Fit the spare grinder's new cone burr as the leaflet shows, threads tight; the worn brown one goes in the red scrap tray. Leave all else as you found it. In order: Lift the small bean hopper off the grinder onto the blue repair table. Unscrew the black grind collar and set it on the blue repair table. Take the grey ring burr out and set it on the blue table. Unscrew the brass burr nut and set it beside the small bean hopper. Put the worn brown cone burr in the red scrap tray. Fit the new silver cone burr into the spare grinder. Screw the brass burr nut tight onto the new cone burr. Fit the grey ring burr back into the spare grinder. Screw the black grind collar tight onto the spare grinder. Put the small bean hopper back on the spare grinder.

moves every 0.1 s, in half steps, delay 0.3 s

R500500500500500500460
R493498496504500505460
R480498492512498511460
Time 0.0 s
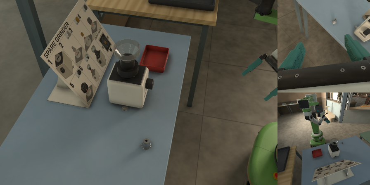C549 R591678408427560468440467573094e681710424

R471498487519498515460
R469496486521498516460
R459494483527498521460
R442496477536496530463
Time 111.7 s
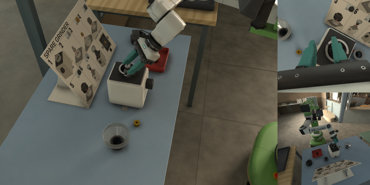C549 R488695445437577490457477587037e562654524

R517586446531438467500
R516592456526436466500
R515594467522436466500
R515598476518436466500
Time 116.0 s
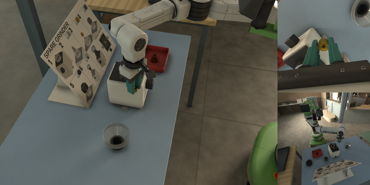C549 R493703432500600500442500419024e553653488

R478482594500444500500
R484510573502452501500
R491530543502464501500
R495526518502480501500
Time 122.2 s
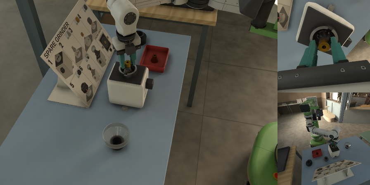C549 R487700459500600500588500548034e555650505

R500498500499390502500e500510504
R502500501500390500500
R500500500500390500500
R500500500500390500500
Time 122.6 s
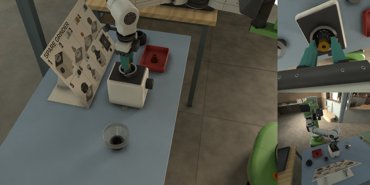C549 R487700458500600500528500596034e555649505

R500498500500390500500
R501498498500390500500
R500498500500392500500
R500500500500392500500
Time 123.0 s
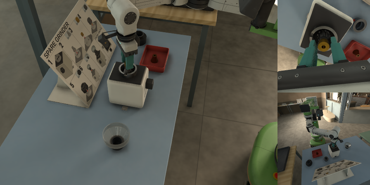C549 R487700459500600500452500588034e555651505

R500500500500390500500
R500500500500390500500
R500498500500390500500
R500498500500390500500
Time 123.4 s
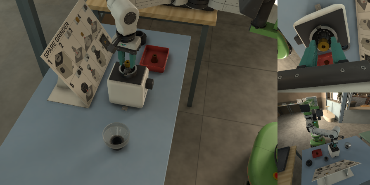C549 R487700459500600500404500528034e555650505

R502500501500390500500
R502500501500390500500
R500500500500392500500
R500498500500392500500
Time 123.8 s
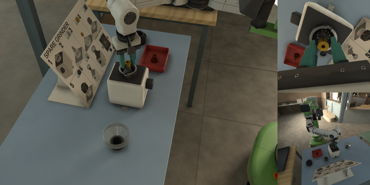C549 R487700459500600500412500452034e555650505

R500498500500398500500
R500498500500432500500
hold
hold
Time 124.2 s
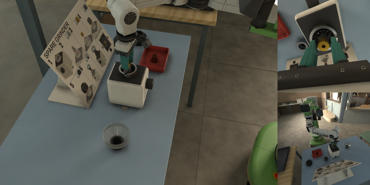C549 R487700459500600500472500404034e555650505

R502500501500500500479
hold
hold
hold
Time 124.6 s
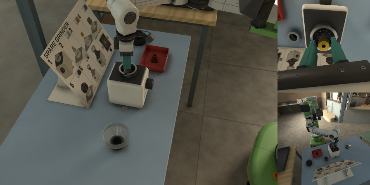C549 R487700459500600500501500400034e555650505

R500498500
hold
hold
hold
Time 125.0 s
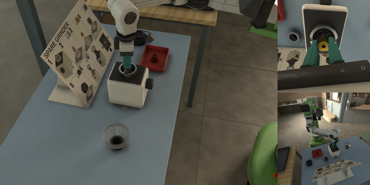C549 R487700459500600500502500400024e555650505

R500498500500544500500
R500500500500588500500
R500500500500608500500
R500500500500610500500
R500500500500610500500
R500498500500610500500
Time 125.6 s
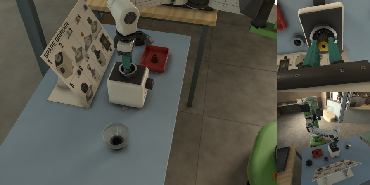C549 R487700459500600500472500404024e555650505

R500498500500610500500
R500498500500610500500e497504496
R500500500500610500500
R500500500500610500500
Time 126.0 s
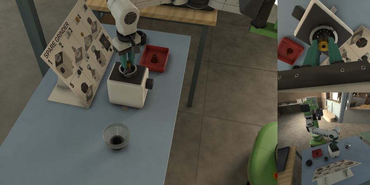C549 R487700459500600500412500452024e555650505

R498500499500610500500
R498500499500610500500
R498500499500610500500
R498498499500610500500
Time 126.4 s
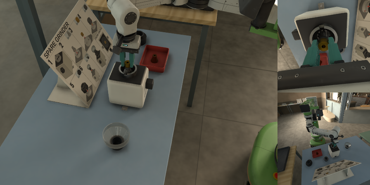C549 R487700459500600500404500528024e555650505

R498498499500610500500
R498498499500610500500
R498498499499610502500
R498500499499610502500
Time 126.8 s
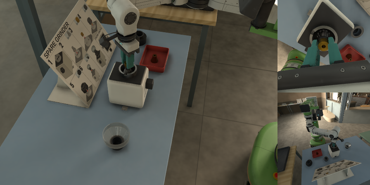C549 R487700459500600500444500583024e555650505

R498500499500610500500
R498500499500610500500
R498498499499610502500
R497498501500610500500e500508500
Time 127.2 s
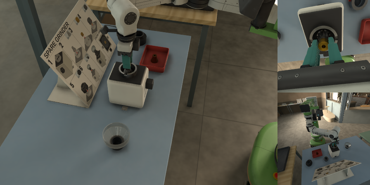C549 R488700459500600500528500596024e555650505

R499498502500608500500
R498498499500610500500
R500498500500610500500
R500498500500610500500
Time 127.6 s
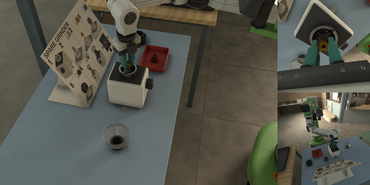C549 R487700459500600500588500548024e555650505

R500500500500610500500
R500500500500602500510
R500498500500566500500
hold
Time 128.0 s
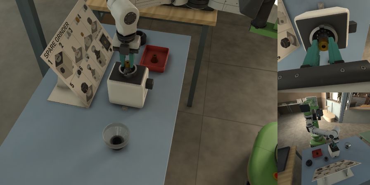C549 R487700458500600500596500472024e555650505

R500500500500504500500
R500500500
hold
hold
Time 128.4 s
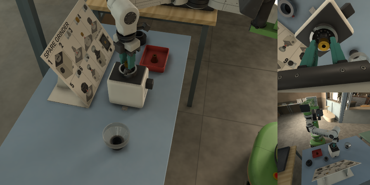C549 R487700459500600500571500430034e555650505

R500500500500456500500
R500500500500414500500
R502500501500392500500
R502498501500390500500
R500498500500390500500
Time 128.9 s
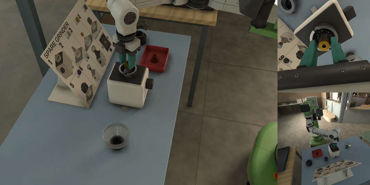C549 R487700459500600500584500445034e555650505

R500498500500392500500
R500500500499390502500
R500500500499390502500
R500500500500390500500
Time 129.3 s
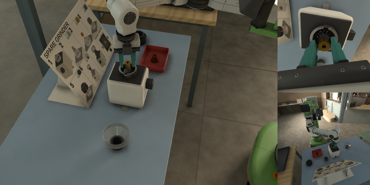C549 R487700459500600500598500520034e555650505

R501498498502390501500
R500498500500390500500
R500498500500392500500
R500500500500392500500
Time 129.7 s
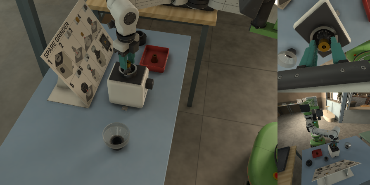C549 R487700459500600500555500584034e555650505

R500500500499390502500
R502500501500390500500
R502498501500390500500
R501498498500390500500
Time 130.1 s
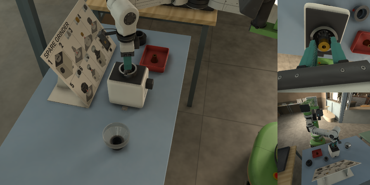C549 R487700458500600500480500598034e555650504

R500498500500390500500
R500500500500390500500
R500500500500390500500
R500500500500392500500
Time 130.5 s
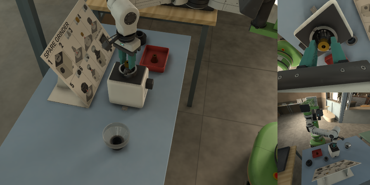C549 R487700459500600500416500555034e555650505

R500498500500392500500
R500498500500390500500
R500498500500390500500
R502500501500390500500
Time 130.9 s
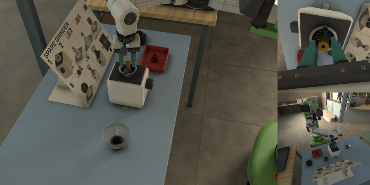C549 R487700459500600500402500480034e555650505

R502500501500390500500
R500500500500390500500
R501498498500398500500
R501498498500434500500
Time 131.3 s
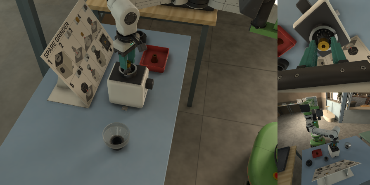C549 R487700459499600500437500422034e555650505

hold
hold
R500500500500500500479
hold
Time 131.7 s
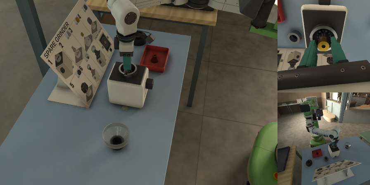C549 R487700459500600499500500400034e555650505

hold
hold
hold
hold
hold
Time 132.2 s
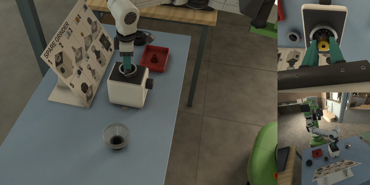C549 R487700459500600500501500400025e555650505

hold
R500500500500544500500
R500500500500588500500e500506500
R500500500500608500500
R500500500500608500500
R501500498500608500500
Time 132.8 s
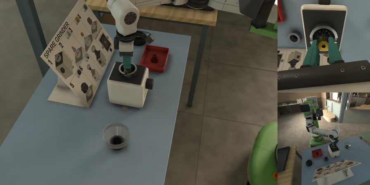C549 R487700459500600500490500400024e555650505

R501500498500610500500
R501500498498610499500
R501500498498610499500
R500500500500610500500
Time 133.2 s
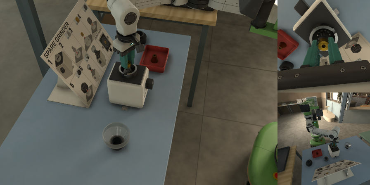C549 R487700459500600500423500436024e555651505

R498500499500610500500
R499500497500610500500
R498500499500610500500
R498500499500610500500
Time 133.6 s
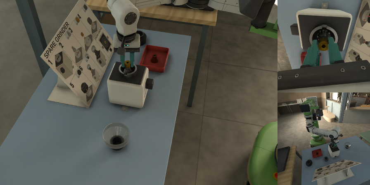C549 R487700459500600500400500509024e555650505

R498500499500610500500
R498500499500608500500
R498500499499608502500
R498500499499610502500e499508502
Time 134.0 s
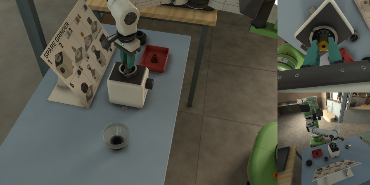C549 R488700459500600500429500570024e555650505

R498500499500610500500
R498500499500610500500
R497500501499610502500
R497500501500610500500
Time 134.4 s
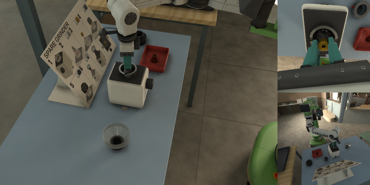C549 R488700459500600500508500600024e555650505

R497500501500610500500
R497500501500610500500
R499500502500610500500
R499500502500610500500
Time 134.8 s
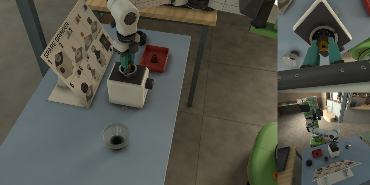C549 R488700458500600500570500572024e555651505

R499500502500610500500
R499500502500610500500
R499500502500602500510
R500500500500566500500
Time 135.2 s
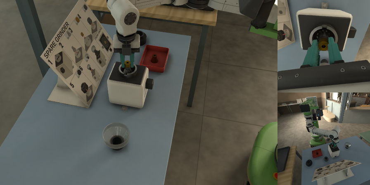C549 R487700458500600500600500491024e555650505

R500500500500526500500
hold
R500498500500500500500
hold
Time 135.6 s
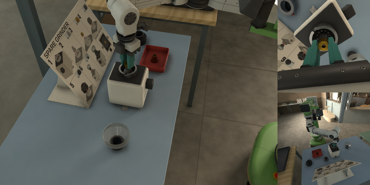C549 R487700458500600500573500432024e555650505

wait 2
R502500501500456500500
R502500501500412500500
R500500500500392500500
R500498500500392500500
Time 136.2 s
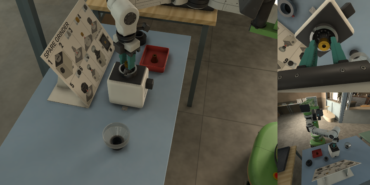C549 R487700459500600500571500430034e555650505

R501498498500390500500
R500498500500390500500
R500500500500390500500
R500500500499390502500
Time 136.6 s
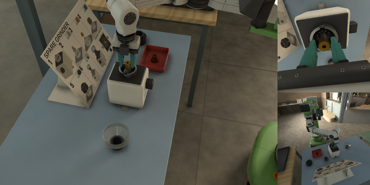C549 R487701459500600500600500491034e555650505

R500500500499390502500
R502498501500392500500
R502498501502392501500
R500498500500390500500
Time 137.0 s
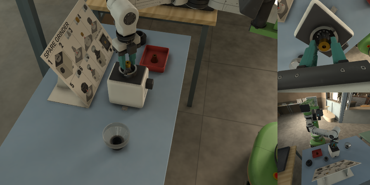C549 R487701458500600500576500565034e555650505

R500500500500390500500
R501500498500390500500
R500500500499390502500
R500498500500390500500
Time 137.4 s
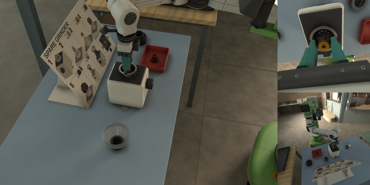C549 R487700459500600500509500600034e555650505

R500498500500390500500
R501498498500390500500
R500500500500392500500
R500500500500392500500
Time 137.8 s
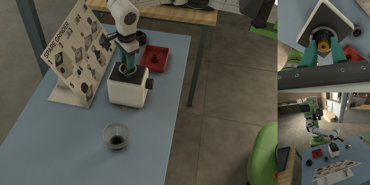C549 R487701459500600500436500577034e555650505

R500500500500390500500
R502500501500390500500
R502500501500390500500
R500498500500390500500
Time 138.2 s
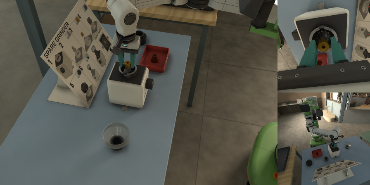C549 R487700458500600500402500519034e555650505

R500498500500390500500
R500498500500390500500e500506500
R500500500500392500500
R500500500500398500500
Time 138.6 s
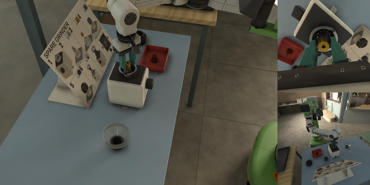C549 R487701459500600500424500436034e555650505

R500500500500434500500
R500498500500474500500
hold
R503498499500500500479
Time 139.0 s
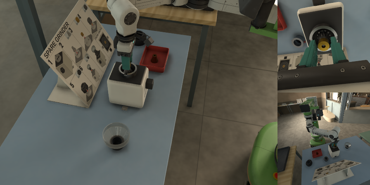C549 R487701459500600500490500401034e555651505

R502500501
R500500500
hold
hold
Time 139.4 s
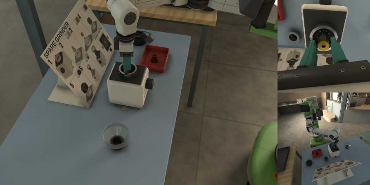C549 R487700459500600500501500400034e555651505

hold
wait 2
R500500500500544500500
R500500500500588500500
R500500500500608500500
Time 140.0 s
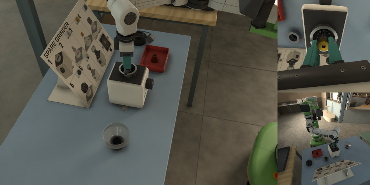C549 R487700459500600500501500400024e555651505

R500500500500608500500
R500500500500608500500
R500500500500610500500
R500500500500610500500
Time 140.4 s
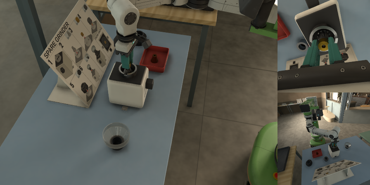C549 R487700459500600500454500411024e555651505

R500500500500610500500
R500500500500610500500
R498500499500610500500
R498500499500610500500
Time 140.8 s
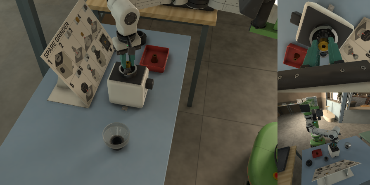C549 R487700459500600500405500470024e555650505

R498500499500610500500e499508497
R498500499500610500500
R498500499500610500500
R498500499500610500500
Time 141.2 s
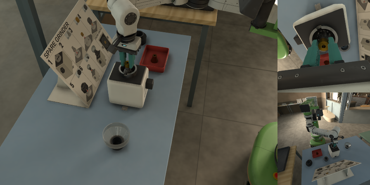C549 R487701459500600500407500537024e555650505

R498500499500610500500
R498500499500610500500
R498500499499610502500
R498500499499610502500
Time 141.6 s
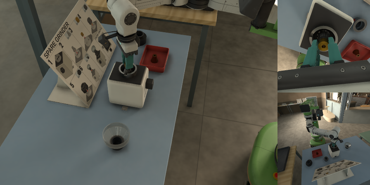C549 R488701459500600500470500595024e555651505

R498500499500610500500
R498500499500610500500
R498500499500608500500
R499500502500610500500
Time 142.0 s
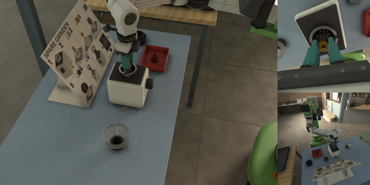C549 R488701459500600500546500589024e555651505

R499500502500610500500
R499500502500610500500
R500500500500610500500
R500500500500610500500
